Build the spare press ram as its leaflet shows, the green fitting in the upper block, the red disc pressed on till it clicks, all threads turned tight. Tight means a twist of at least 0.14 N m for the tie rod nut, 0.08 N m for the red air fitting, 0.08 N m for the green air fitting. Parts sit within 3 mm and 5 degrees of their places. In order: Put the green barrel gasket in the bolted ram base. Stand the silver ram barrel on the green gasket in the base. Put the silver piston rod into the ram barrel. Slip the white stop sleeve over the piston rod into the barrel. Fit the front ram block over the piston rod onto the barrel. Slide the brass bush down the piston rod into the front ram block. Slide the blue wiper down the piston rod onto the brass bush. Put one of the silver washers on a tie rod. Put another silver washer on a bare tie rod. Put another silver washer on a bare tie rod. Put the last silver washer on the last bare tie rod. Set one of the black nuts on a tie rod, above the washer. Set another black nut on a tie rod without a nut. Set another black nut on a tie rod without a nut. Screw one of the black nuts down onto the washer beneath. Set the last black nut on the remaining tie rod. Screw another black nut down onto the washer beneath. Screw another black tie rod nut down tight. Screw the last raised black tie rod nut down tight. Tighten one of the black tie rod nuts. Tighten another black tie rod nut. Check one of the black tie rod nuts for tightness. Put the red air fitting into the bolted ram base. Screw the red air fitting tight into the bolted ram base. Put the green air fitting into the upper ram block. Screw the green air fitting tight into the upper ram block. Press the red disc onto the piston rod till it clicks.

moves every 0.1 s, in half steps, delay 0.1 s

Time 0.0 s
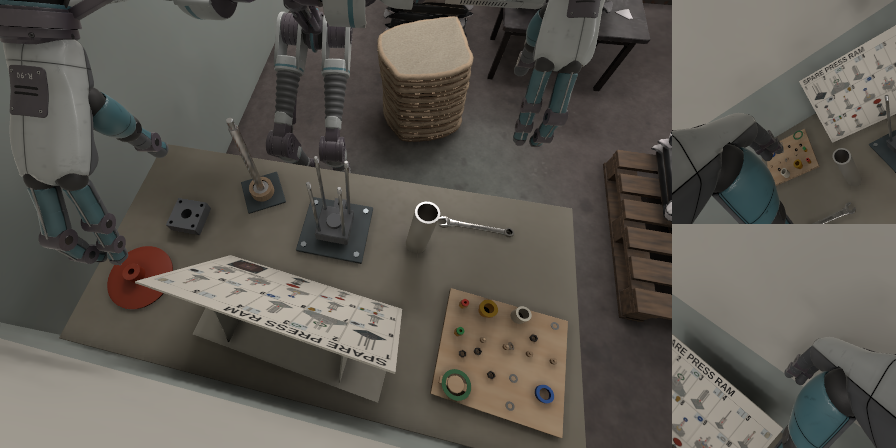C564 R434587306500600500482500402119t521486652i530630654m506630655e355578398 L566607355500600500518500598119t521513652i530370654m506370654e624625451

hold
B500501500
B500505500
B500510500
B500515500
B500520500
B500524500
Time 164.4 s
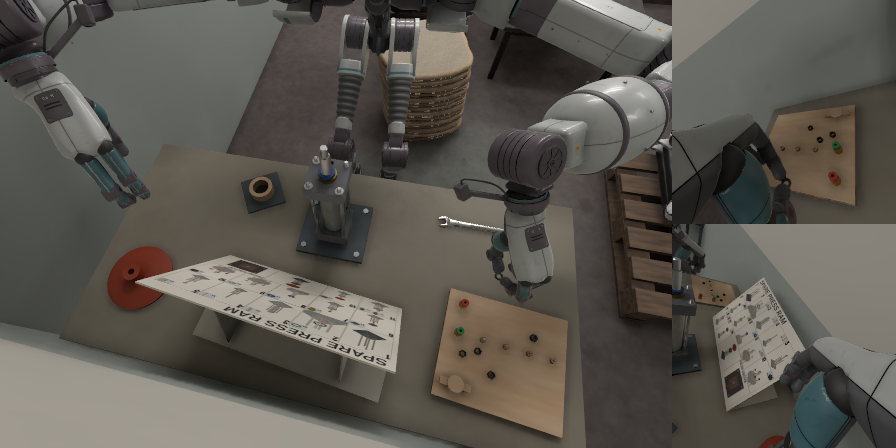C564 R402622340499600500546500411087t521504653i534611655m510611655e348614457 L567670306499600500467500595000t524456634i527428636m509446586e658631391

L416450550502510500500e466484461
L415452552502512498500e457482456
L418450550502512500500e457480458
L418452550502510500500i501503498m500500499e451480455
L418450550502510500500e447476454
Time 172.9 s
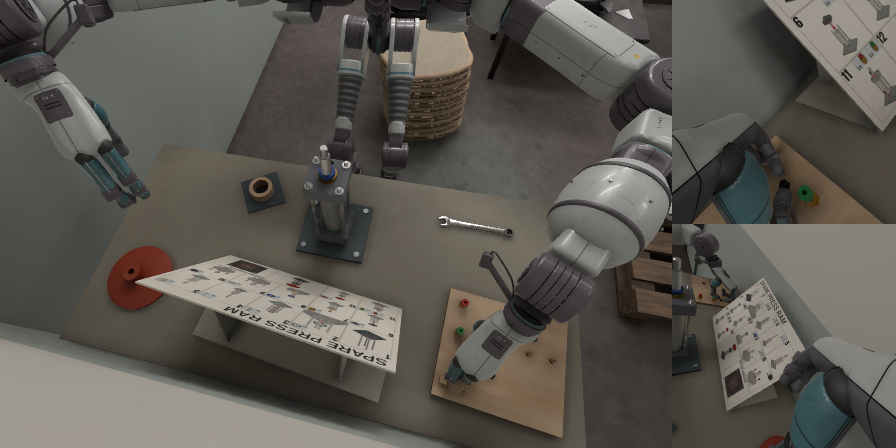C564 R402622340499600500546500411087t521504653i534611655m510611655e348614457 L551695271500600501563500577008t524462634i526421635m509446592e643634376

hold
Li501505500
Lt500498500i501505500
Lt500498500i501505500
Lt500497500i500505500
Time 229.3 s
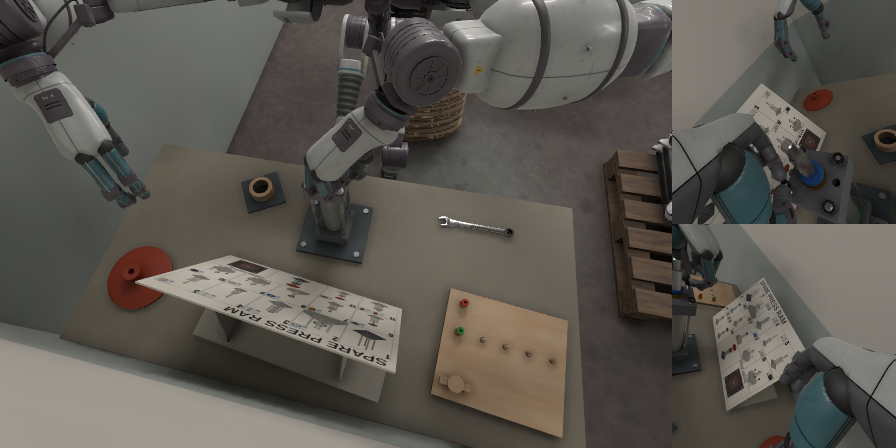C564 R402622340500600500546500411087t521504653i534611655m510611655e348615457 L492635335498600501586501552000t524457633i527430636m509445581e627591370

L503508496
L500510498504500501500
L500512500
L500510500
Lt500498499m500500501
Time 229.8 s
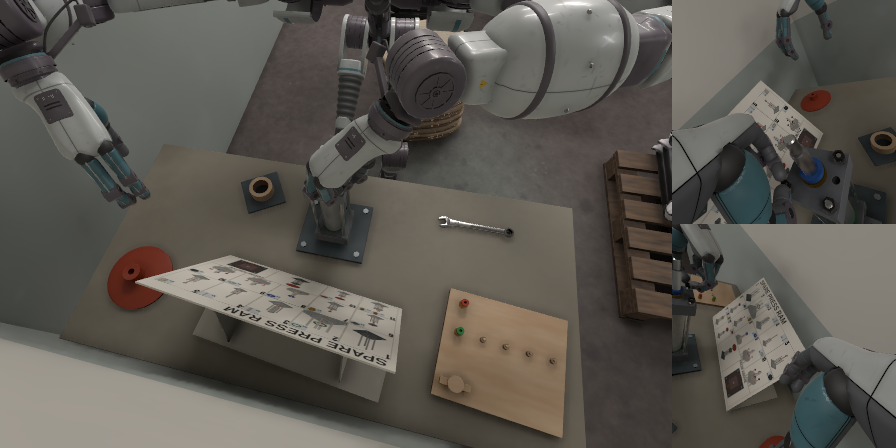C564 R402622340499600500546500411087t521504653i534611655m510611655e348615456 L492637335497600506586500552000t524457633i527430636m509445581e628594370

L500500500
Lm500500502
Lt500497499
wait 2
Lt500499499i500502499
Lt500500499i500501500
Lt500501500i500499500
Lt500501500
Lt500502500i500498500
Lt500503500i499495500m500500503
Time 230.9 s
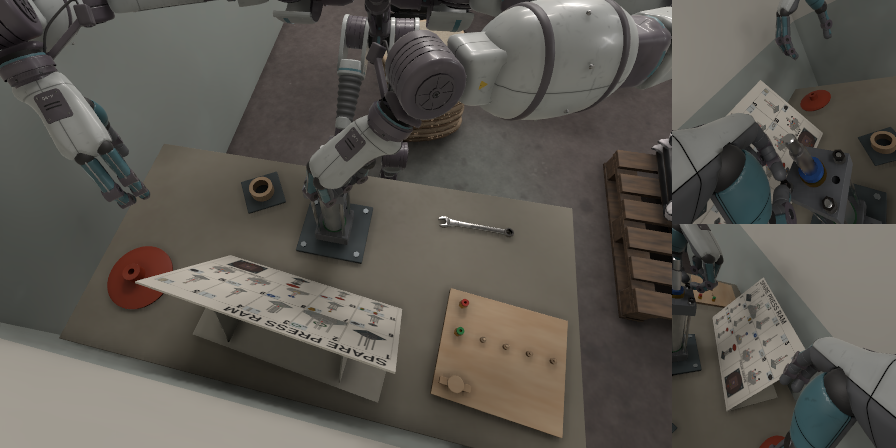C564 R402622340499600500546500411087t521504653i534611655m510611655e348615457 L492637335497600506586500552000t524458633i527429635m509445583e628594370

Lt500502500m500501506
Lt501500500m500500507
L493500503498500500500t500499500i500499500m500500506
L479502513493500495500
L481502507491500494500m500500502
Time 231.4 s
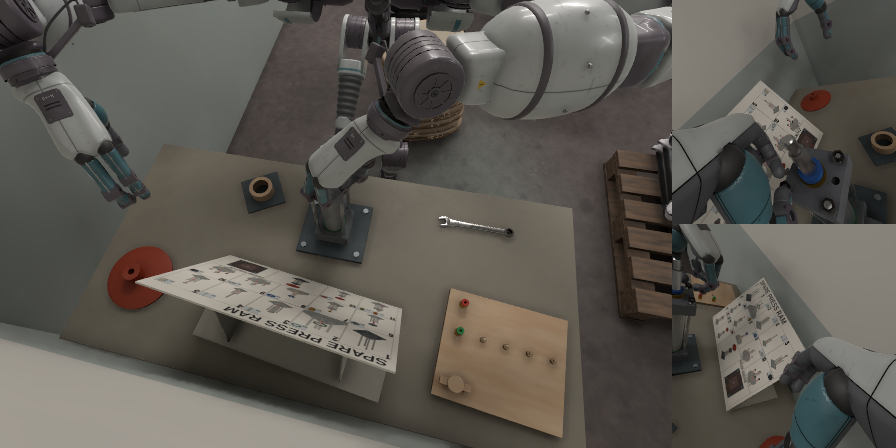C564 R402622340499600500546500411087t521504653i534611655m510611655e348615456 L491637335497600505585500552004t524459633i526424636m509446591e628594370

L502502480
L524502468t501496499
L535504484t500495499e526504515
L524504514
L497498540t500499500m500500501
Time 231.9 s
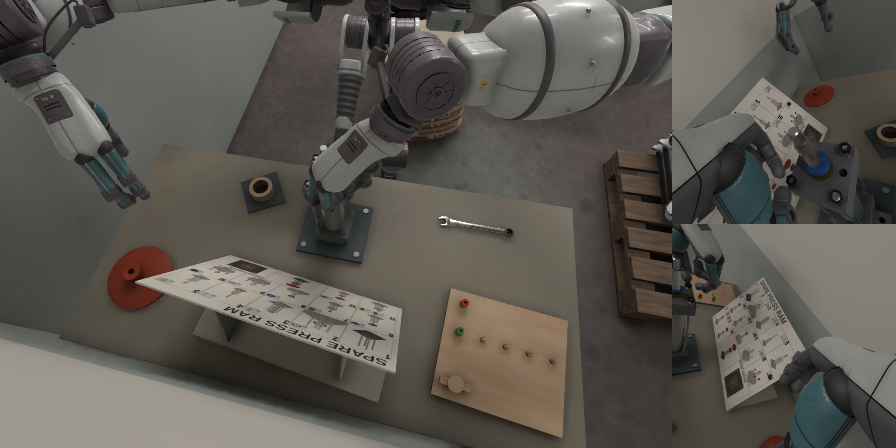C564 R402622340500600500546500411087t521504653i534611655m510611655e348615457 L495637333499600502585500552003t524459633i527424636m509446592e628593370

L472498540t500501500
L461502515
L475502481
L506502458
L529500463500500500500e519504509
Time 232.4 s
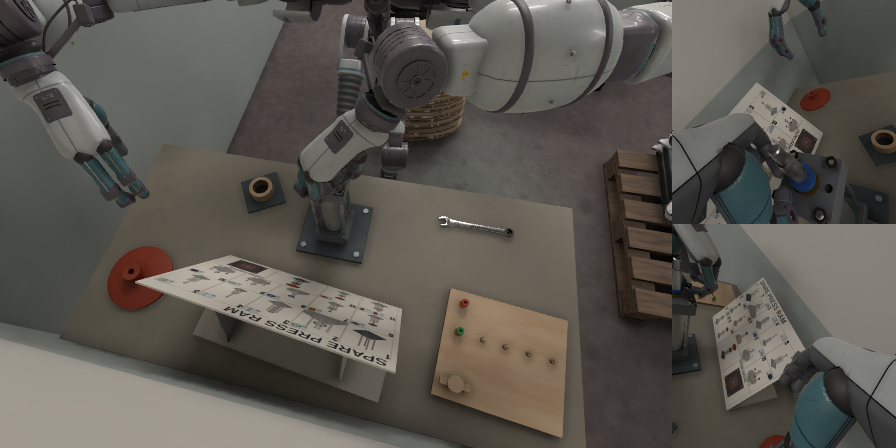C564 R402622341500600500546500411087t521504653i534611655m510611655e348614457 L489637336500600502586500552006t527461634i526424636m509446593e625592369

L542502479t494497499
L527502509
L495502538
L471498539
L460500519t501500500
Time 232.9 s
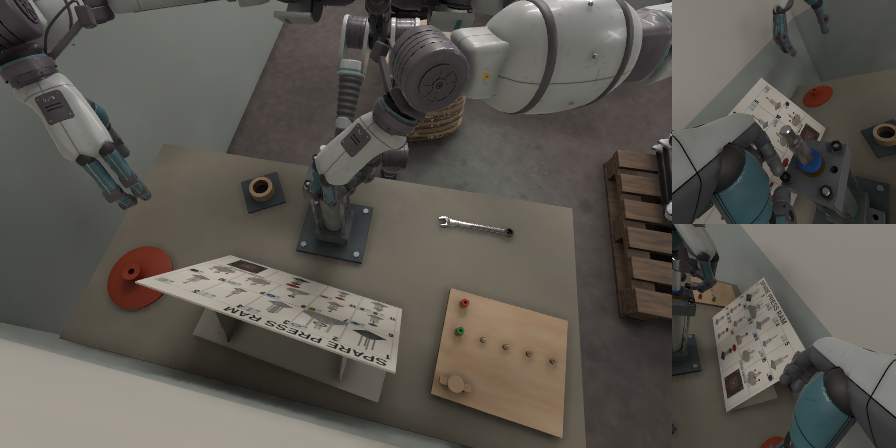C564 R403622340499600500546500411087t521504653i534611655m510611655e348615456 L494637337499600501585500552005t523459633i526421636m509446593e630593371

L477502484
L506502458e494500497
L529502461500500500500e517508507
L542502479t494499500e532510516
L534504502t491500500e528508515
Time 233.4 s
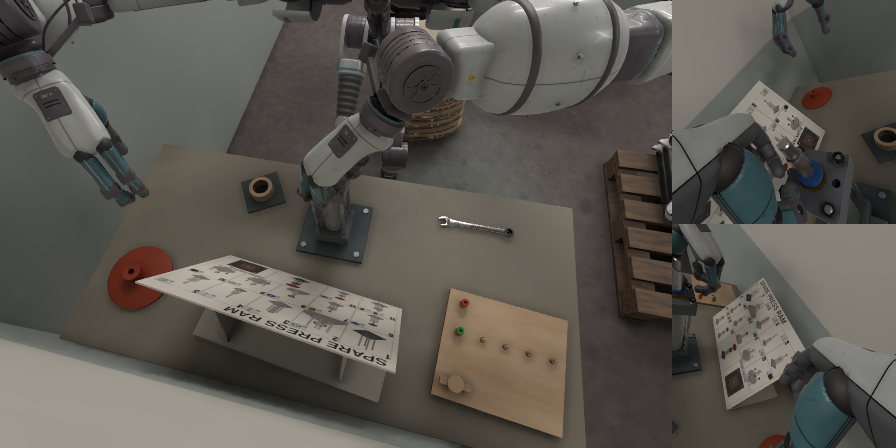C564 R402622341500600500546500411087t521504653i534611655m510611655e348615457 L492637334500600501586499552005t531461634i527424636m509446593e626592369

L501504531t496499500e505496505
L471500535t499500500e485490493
L458500521e466488484
L474500489i500503499e478494488
L505500460
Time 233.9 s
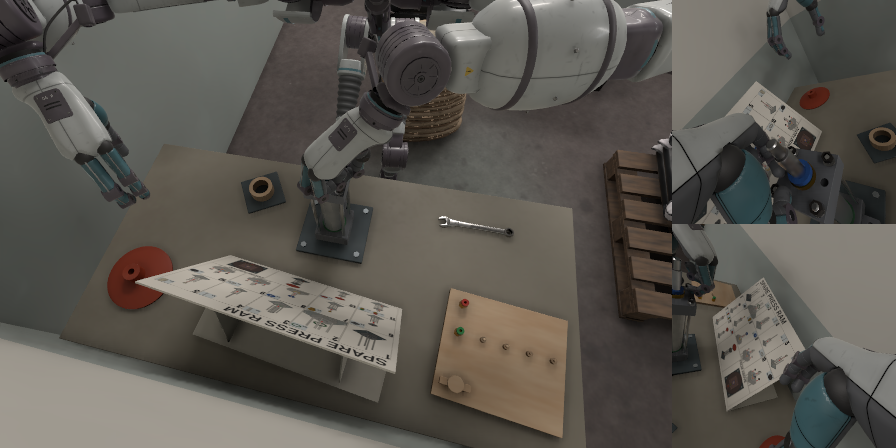C564 R402622341500600500546500411087t521504653i534611655m510611655e348615456 L489637338500600501585500552004t524459634i526424636m509446593e627591369

L531502461
L540502479
L525504511t496496498i500499500
L495500538t499499499
L471498539
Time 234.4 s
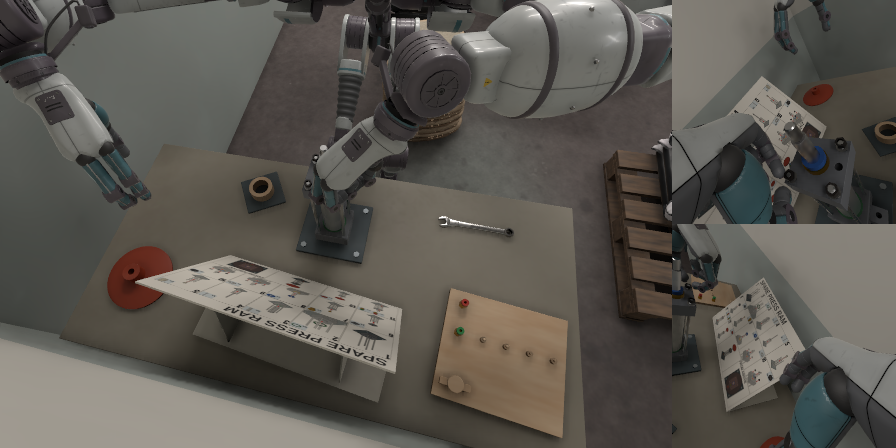C564 R403622340499600500546500411087t521504653i534611655m510611655e348615456 L495638334499600501585500552005t524459633i526423636m509446593e630593371

L460500517i501503499e470484486
L477502484
L506500458i500501500
L529502461
L542502479
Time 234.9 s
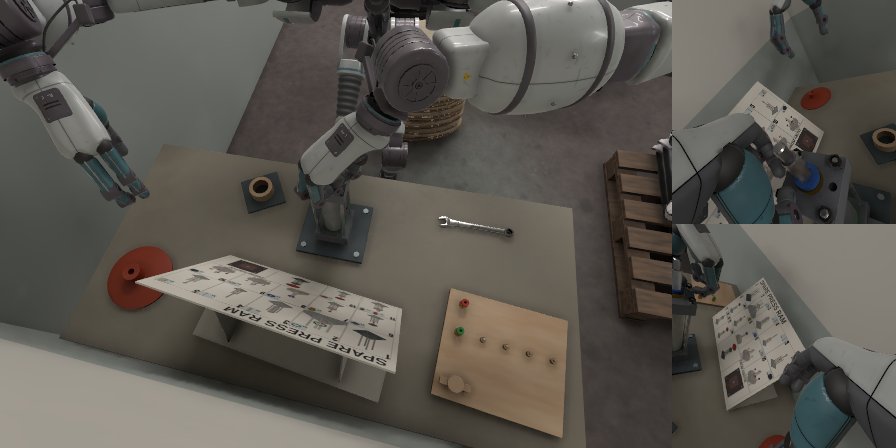C564 R402622341500600500546500411087t521504653i534611655m510611655e348615457 L490637335500600501586499552008t531463634i527424635m509446593e625592369

L527504509t495496499
L495502538t499499500e505488507
L471498537
L460500519t501500500
L476502486
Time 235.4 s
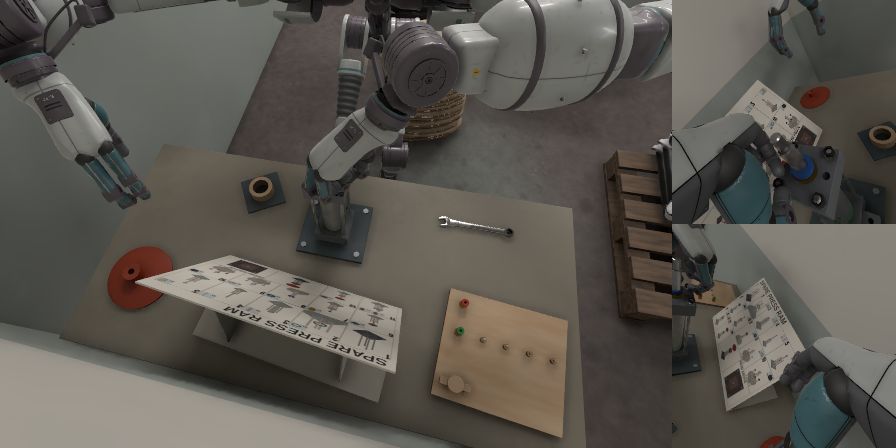C564 R402622340499600500546500411087t521504653i534611655m510611655e348615456 L491638338500600501585500552004t523459633i526423636m509446593e628592370

L506502458
L529502461
L542504479t494498500
L527504507
L495500538e505488507
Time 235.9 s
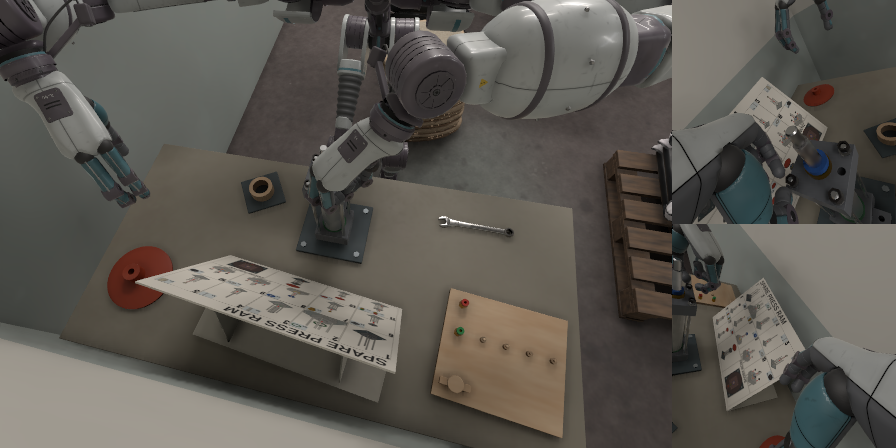C564 R402622340499600500546500411087t521504653i534611655m510611655e348615457 L495638333500600501585500552005t524460634i526424636m509446593e628594370

L471498539e481482494
L460500519t501500500e470484486
L477502484
L506500458
L529502461
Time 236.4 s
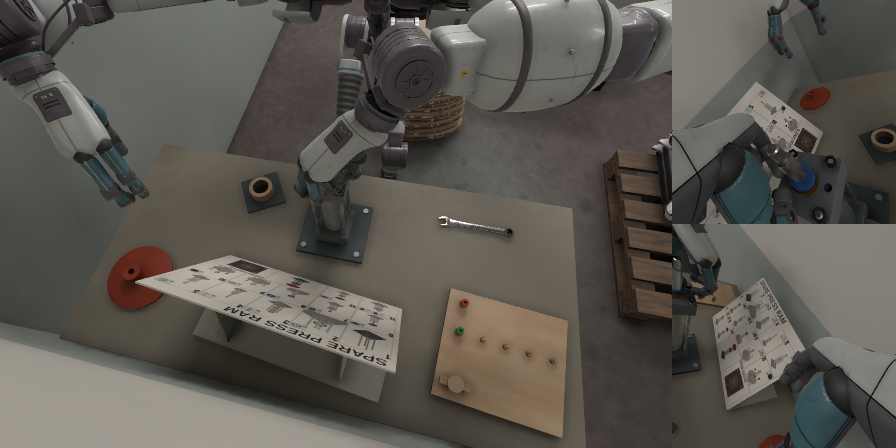C564 R402622341500600500546500411087t521504653i534611655m510611655e348615457 L489637336500600501586499552006t526461634i526424636m509446593e625591369

L540504479t494498499
L527504509t494496498
L495502538t499499499
L471498539e485484495
L460500519t501500500e470484486
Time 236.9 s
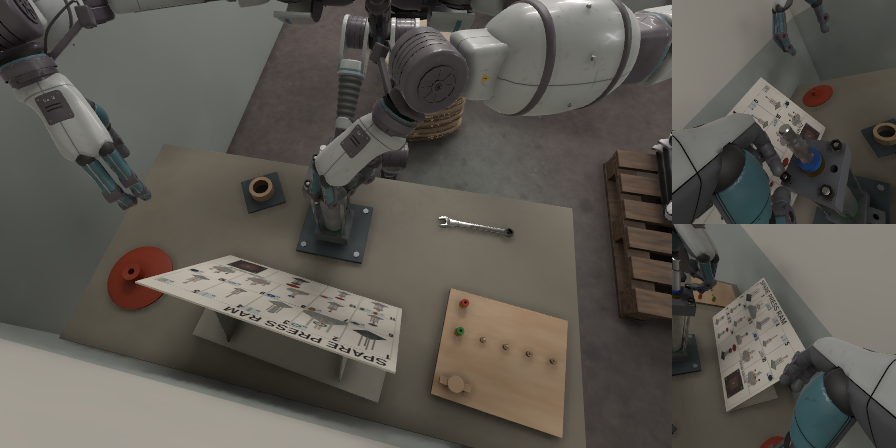C564 R403622340499600500546500411087t521504653i534611655m510611655e348615456 L494638336499600501585500552006t523459633i526421636m509446593e630593371

L476500486e476494487
L506500458e495506495
L529502461
L539504477
L532506492
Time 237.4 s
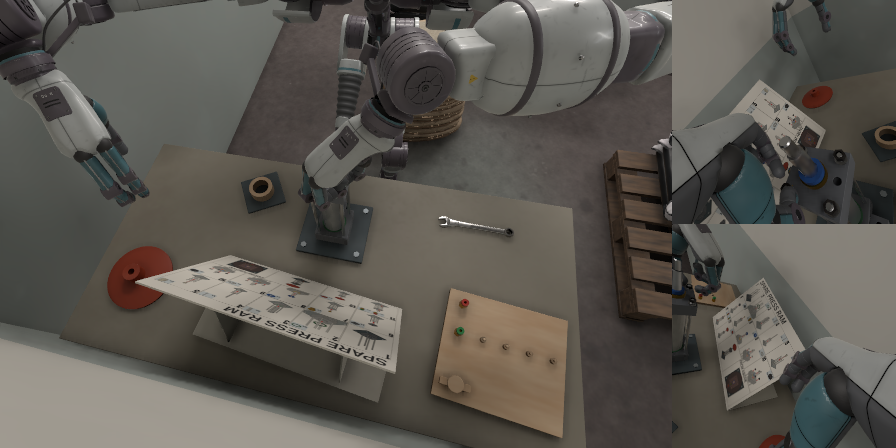C564 R402622341500600500546500411087t521504653i534611655m510611655e348615457 L492637333500600501585500552006t527461634i526424636m509446593e626592369

hold
L501498504
hold
hold
L488498508
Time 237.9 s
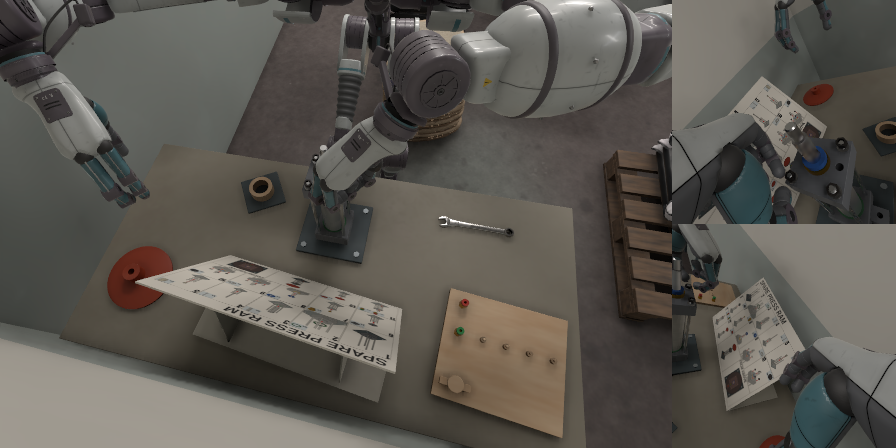C564 R402622341500600500546500411087t521504653i534611655m510611655e348615456 L495638333500600501586500552004t524460633i526424636m509446593e630594371

L475498516
L464498520
L467498512e474486489
L492500488e489494496
L520500467t501496499e508506503
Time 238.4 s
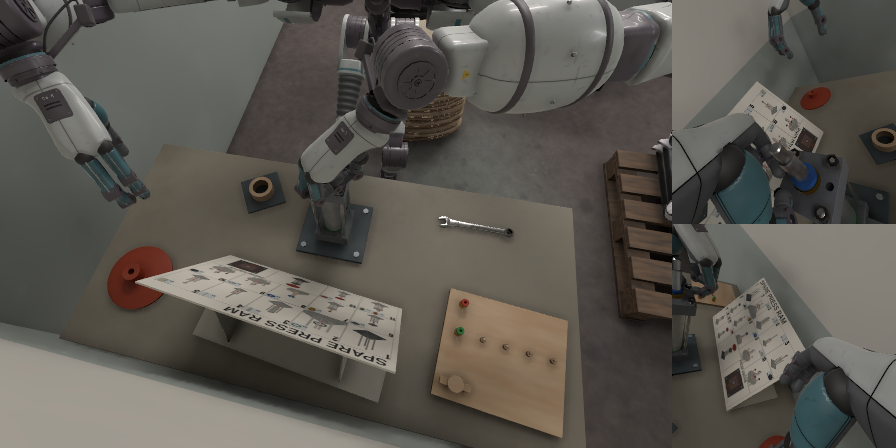C564 R402622340499600500546500411087t521504653i534611655m510611655e348615456 L489637337500600501586499552008t524463635i526424636m509446593e625592369

L537502474500500500500t499494498e528510513
L533502500t499494498
L506502532t500498499
L480498543t500501500
L462500528
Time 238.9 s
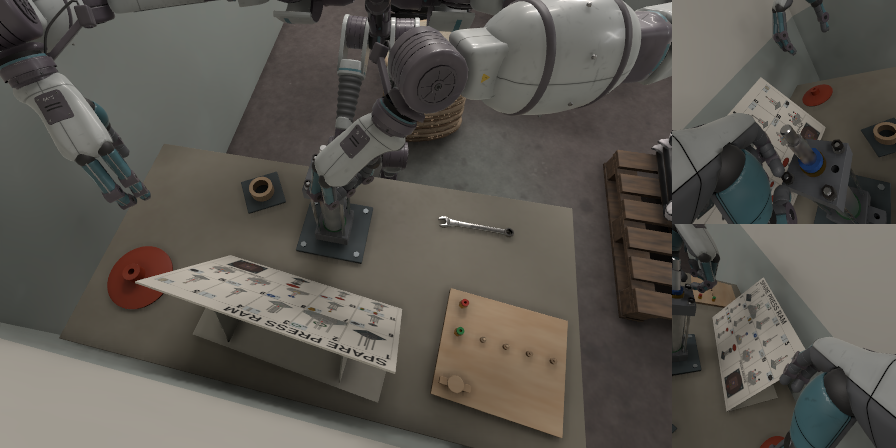C564 R403622340499600500546500411087t521504653i534611655m510611655e348615456 L494637336500600501585500552004t524458633i526422636m509446593e629593371

L466502496
L494502466
L522502455e509506504
L540500473
L542502493t493500500
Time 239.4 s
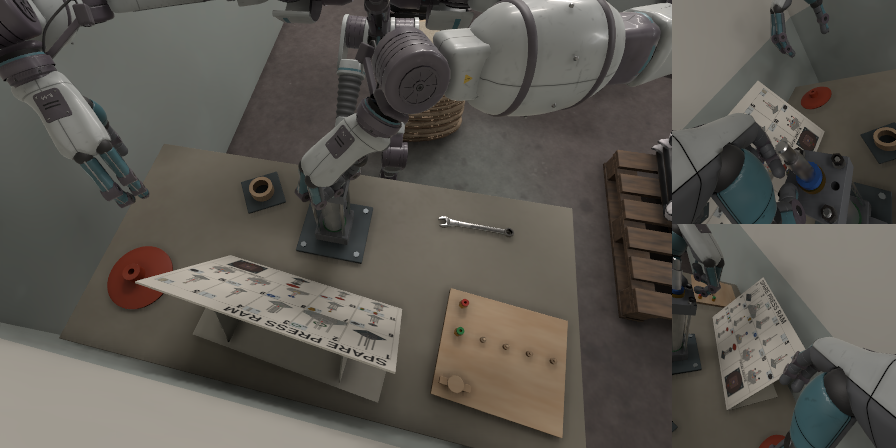C564 R402622341500600500546500411087t521504653i534611655m510611655e348615457 L490637335500600501586499552005t534461634i526424636m509446593e625592368

L515504519t490498499
L481502537t497499500
L462500528t499499500
L465502502t501500500e472488487
L494500468
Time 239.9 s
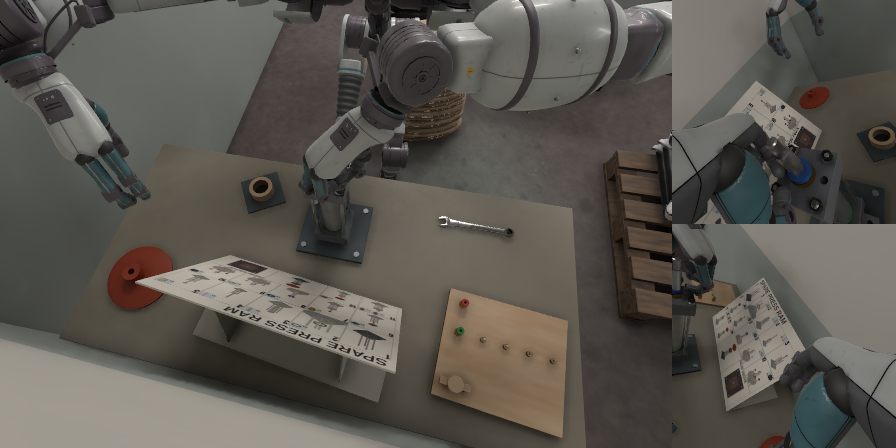C564 R402622340500600500546500411087t521504653i534611655m510611655e348615456 L490637338500600501586499552004t523459633i526424636m509446593e627592369

L522500455
L540500471
L540502493t493500500
L515504519t491498499
L481502539t498499500
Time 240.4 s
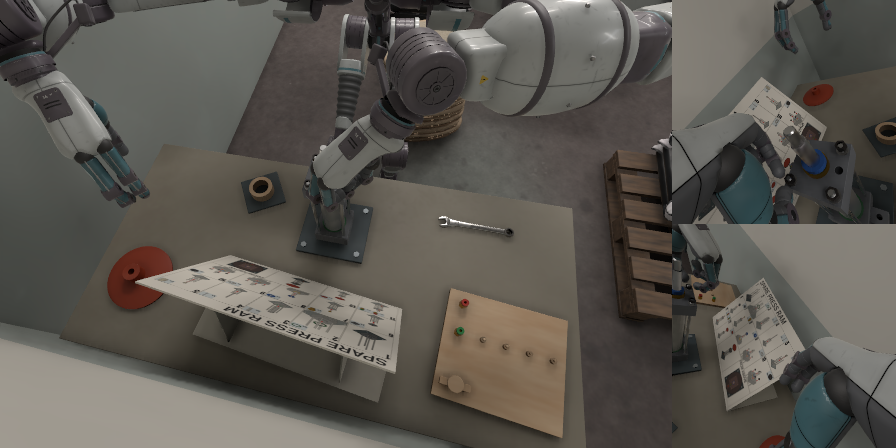C564 R403622340500600500546500411087t521504653i534611655m510611655e348615457 L495638334500600501585499552004t525460634i526424636m509446593e629593370

L462498528t499500500e475484489
L465500502e472488487
L493500470e489498494
L522502457
L538500470
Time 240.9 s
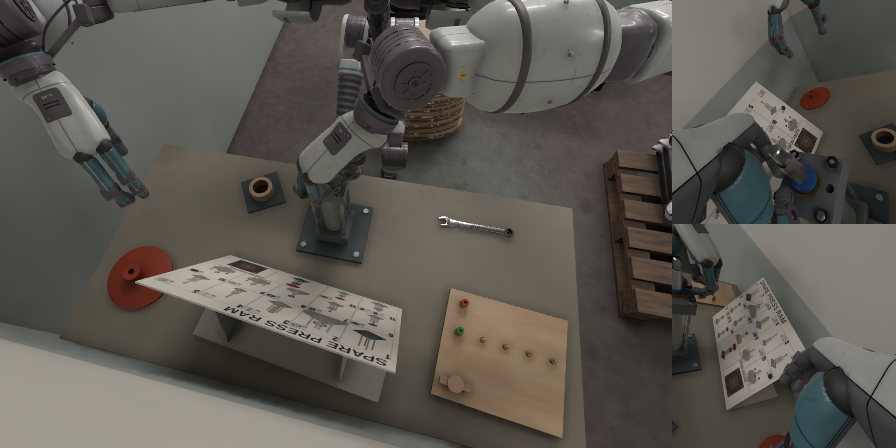C564 R402622341500600500546500411087t521504653i534611655m510611655e348615457 L489637336500600501586499552005t529460634i526424636m509446593e625591369

L540502493t493499499
L510504524t496498499
L480500541
L462498528
L465500500e470486486
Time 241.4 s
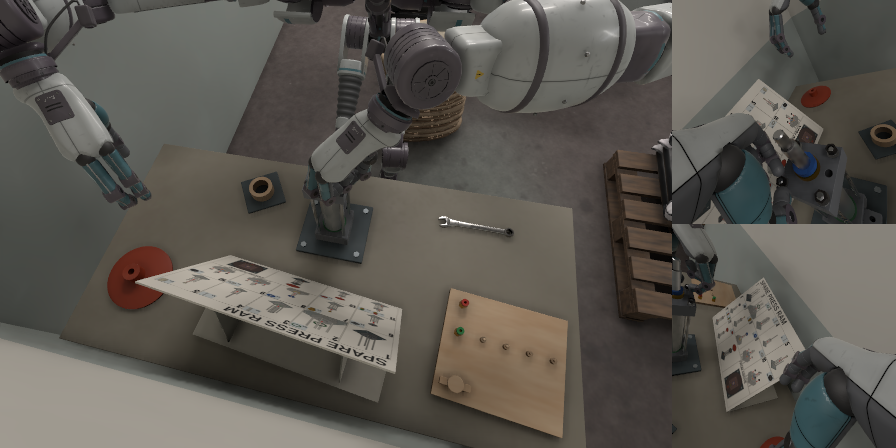C564 R403622340499600500546500411087t521504653i534611655m510611655e348615456 L492638338500600501585500552005t524460633i526423636m509446593e628592370

L492500468t501500500
L522502457
L540502473
L540502493t493500500
L515502517t489498499
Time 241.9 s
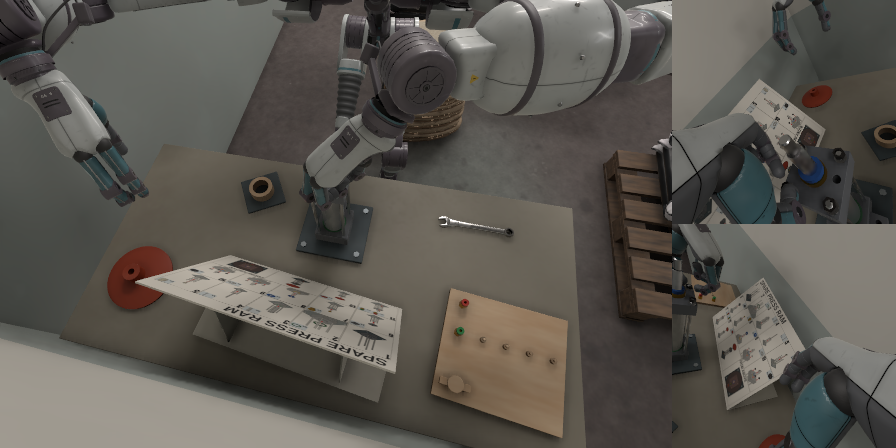C564 R402622341500600500546500411087t521504653i534611655m510611655e348615457 L493637334500600501585499552005t528460634i526424636m509446593e627592369

L483502540t497499500
L462500528
L465500502t501500500e472488487
L491500470
L522502457
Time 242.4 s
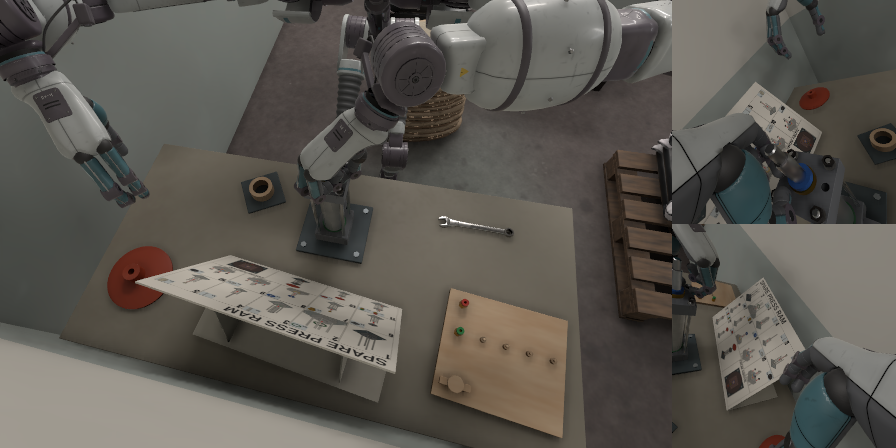C564 R402622341500600500546500411087t521504653i534611655m510611655e348615456 L489637337500600501586499552004t524459634i526424636m509446593e625591369

L540502471
L540502493t493499499
L512502523t494498499
L480500541t499499500e494484501
L462500528
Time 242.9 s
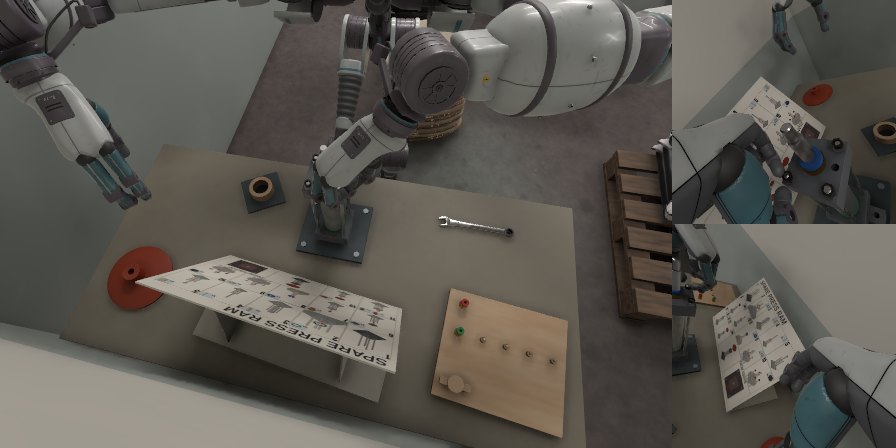C564 R403622340499600500546500411087t521504653i534611655m510611655e348615456 L494638336500600501585500552006t524459633i526421637m509446593e629593371

L465500502
L492500468
L520502455
L536502470
L539502487t493501500
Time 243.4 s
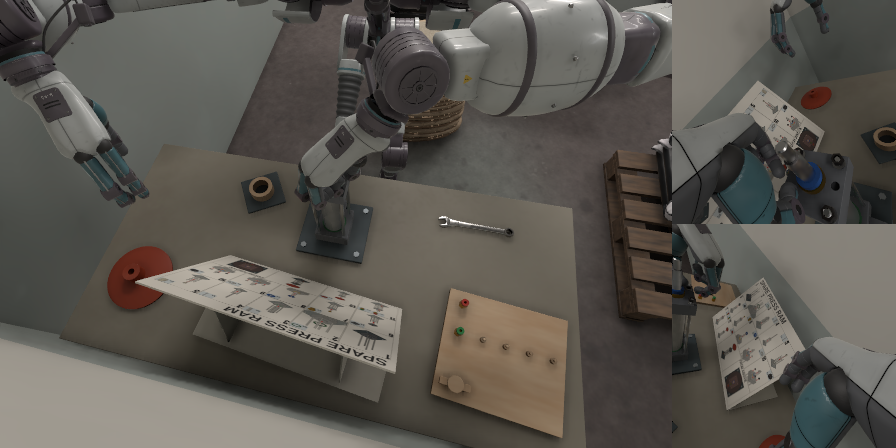C564 R402622341500600500546500411087t521504653i534611655m510611655e348615457 L490637335500600501586499552003t535458634i526424636m509446593e625592368

L530504491t487501499
Lt495500499
Lt499500500
Lt501500500
hold
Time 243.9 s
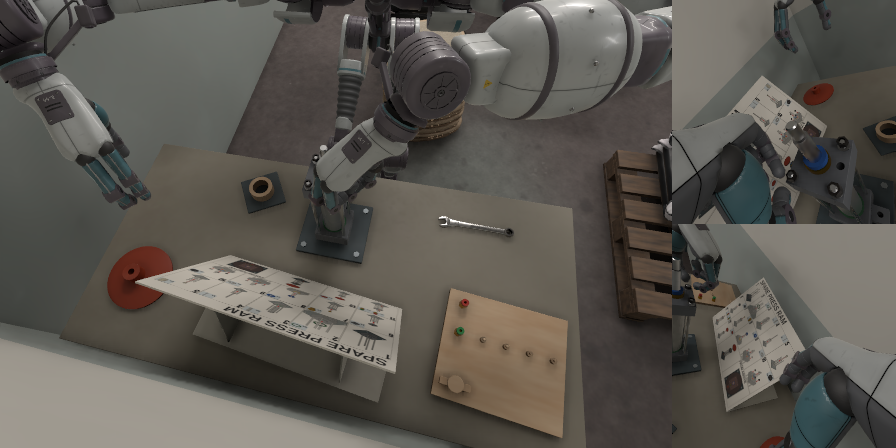C564 R402622340499600500546500411087t521504653i534611655m510611655e348615456 L495638333500600501586499552004t523459633i526424636m509446593e629594370

hold
L491500506
L479500515e487486496
L468500519
L469500513
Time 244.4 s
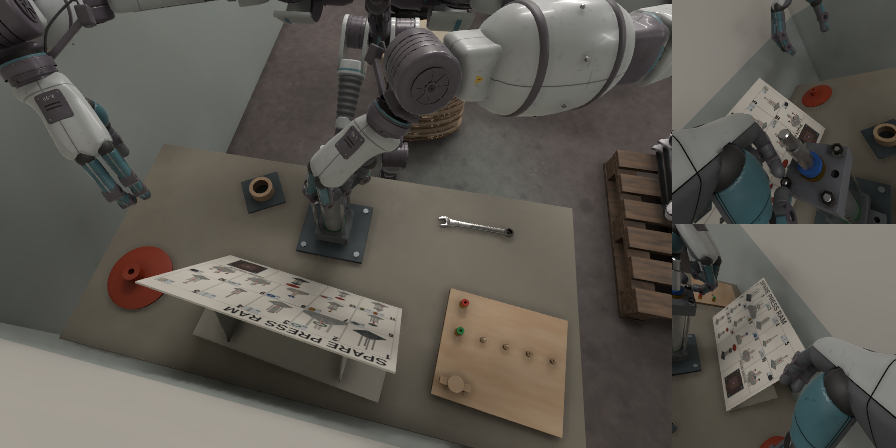C564 R402622340499600500546500411087t521504653i534611655m510611655e348615456 L492638335500600501586499552004t524460633i526424636m509446593e628593370

L492500488
L521500465
L538502472t498495498
L535504500
L506500532t500499500e512492510
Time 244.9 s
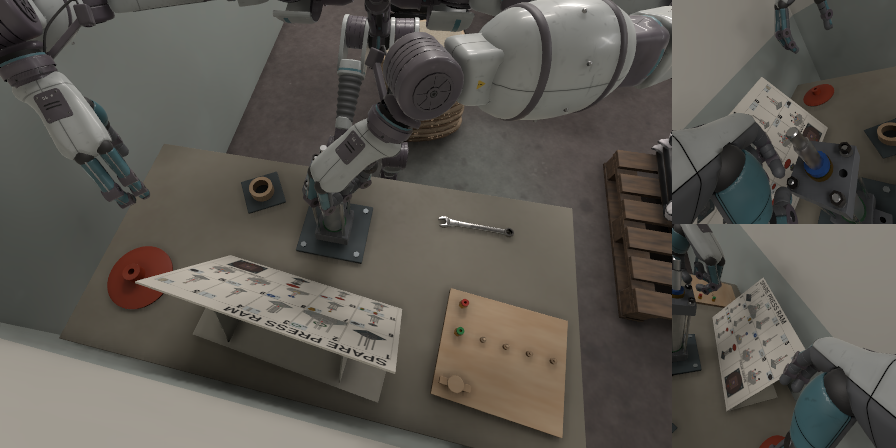C564 R402622340499600500546500411087t521504653i534611655m510611655e348615457 L494638332500600501586499552004t524459633i526424636m509446593e627593370

L478498545
L460498527
L466502498
L494502466
L522502457
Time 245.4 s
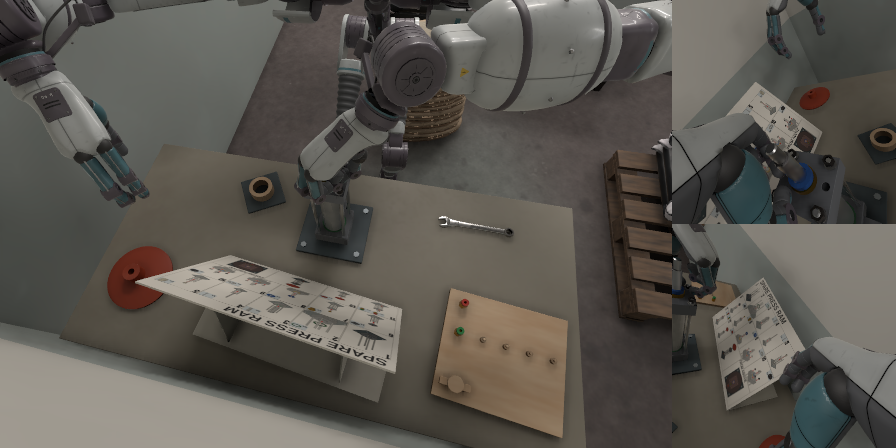C564 R402622341500600500546500411087t521504653i534611655m510611655e348615457 L489638337500600501586499552004t525459634i526424636m509446593e625591369

L540500471e530506516
L542502493t490500499
L515504519t491498499
L481504539t498500500
L460500529
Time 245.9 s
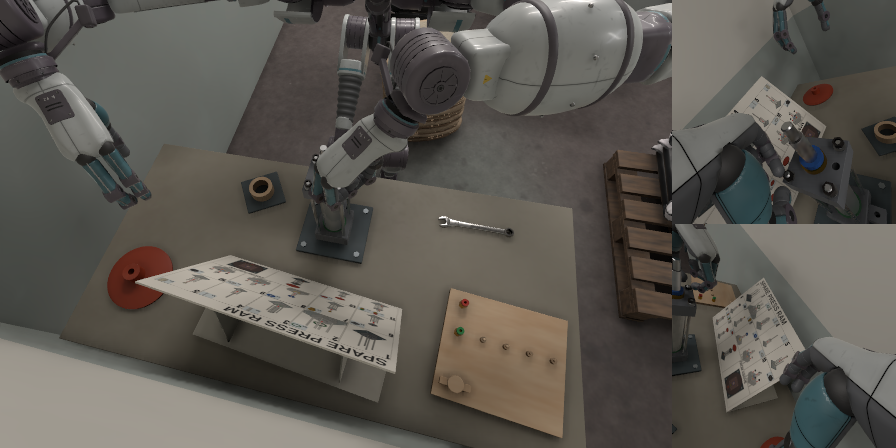C564 R403622340499600500546500411087t521504653i534611655m510611655e348615456 L495638335500600501585500552005t523459633i526421637m509446593e630593371

L463500501t501500500i501504499
L493500470
L524502458i500500499
L540502471i500499500e528504515
L538502495e531504518
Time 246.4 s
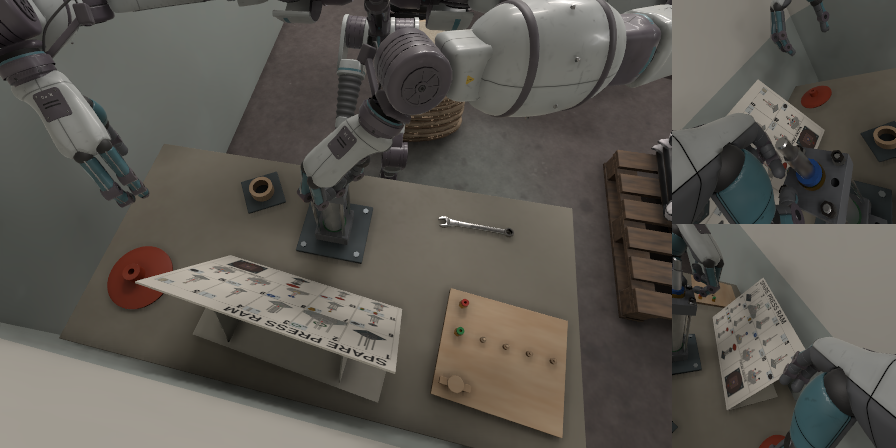C564 R402622341500600500546500411087t521504653i534611655m510611655e348615457 L492638333500600501585499552006t527462634i527425635m509446593e626593369

L507500530e514494511
L478500543
L460500529i500502499
L465500500i500504499
L494500468
